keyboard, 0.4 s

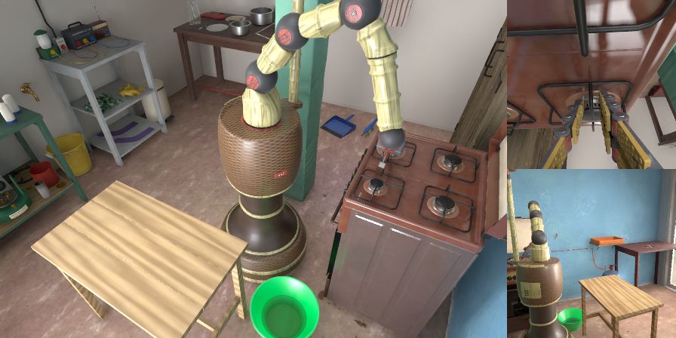R 532 824 1016, 35 72 59, -86 -1 51, 24. Base. Camera 1658, -3 66 75, 100 4 0

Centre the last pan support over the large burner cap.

> a7 r31 s9
